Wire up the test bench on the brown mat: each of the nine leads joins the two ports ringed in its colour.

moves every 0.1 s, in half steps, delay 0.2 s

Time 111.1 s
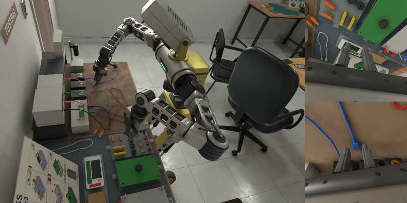C543 R444720516474595484551500414028e489648588 L505681385478597486554500416026e577636353

hold
hold
R500500500500500500472
hold
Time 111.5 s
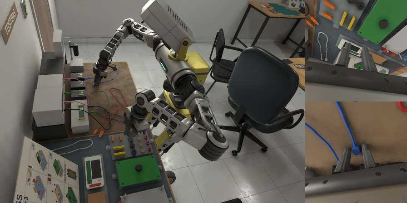C543 R444723516474595484551500414028e488650587 L505681385478597486554500416026e577636353

hold
hold
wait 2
R500484500
R498466500
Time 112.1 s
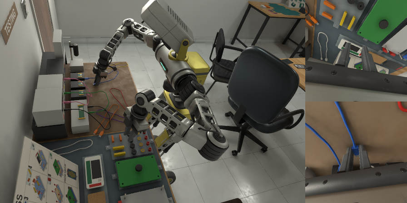C543 R444723516474595484551500414015e488650587 L505681385478597486554500416026e577636353

R496442498500504500500e502478504
R490424496500510500500e498472500
R466422491500514500500
R439430486500516500500
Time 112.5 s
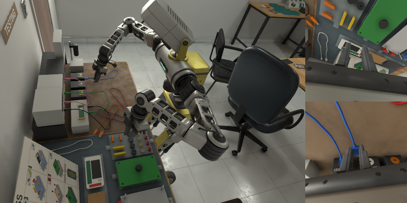C543 R444714516473595485549500413015e489647588 L505681385478597486554500416026e577636353

R419434481500518500500
R411436479500518500500
R411440477500516500500
R415452479500514500500
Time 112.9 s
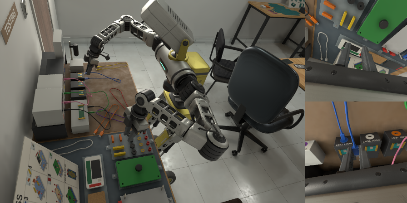C543 R428698512472595489537500407015e481641580 L505681385478597486554500416026e577636353

R425476481500510502500
R437500484500506502500
R453514488
R468516489
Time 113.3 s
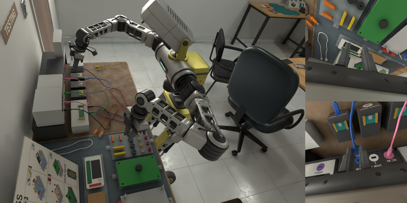C543 R413691509471595491530500404015e475639572 L505681385478597486554500416026e577636353

R484510495
R494504498
hold
hold
